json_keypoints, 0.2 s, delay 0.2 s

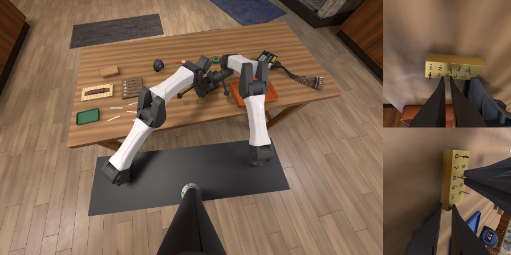R 515 -148 16, -3 78 -63, 3 63 78, 15. L 468 -124 35, 12 -48 -87, 96 27 -1, 8. Camera 10 -7 681, 38 -4 -93, -12 -99 0
{"right": {"points": [518.4, -242.0, 91.7, 514.5, -159.5, 2.8, 515.4, -137.5, 30.2]}, "left": {"points": [453.3, -67.2, 139.1, 481.6, -120.6, 34.5, 454.7, -128.1, 34.8]}}

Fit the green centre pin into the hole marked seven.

{"right": {"points": [518.5, -242.1, 91.7, 514.5, -159.2, 3.3, 515.4, -138.0, 29.7]}, "left": {"points": [452.3, -66.1, 141.2, 479.8, -118.6, 35.9, 452.9, -126.2, 36.4]}}
